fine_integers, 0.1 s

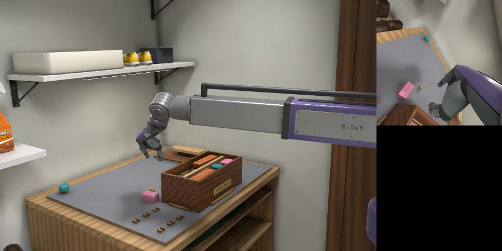R 811 279 173, 7 -37 -93, 98 20 0, 24, tips 15 18 122, 15 77 123, 7 36 87, -8 31 78, -18 32 70. Base. Camera -134 923 535, 74 -63 -22, -65 -76 -3
81108,27910,17319,17828,21884,-3507,2376,1530,1783,12187,1539,7729,12305,654,3587,8689,-846,3144,7824,-1800,3218,7015,0,0,0

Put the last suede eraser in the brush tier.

81929,29620,13302,16665,22514,-3317,2354,1515,1715,12163,1532,7774,12303,654,3554,8659,-843,3080,7711,-1770,3222,7048,18,2,0
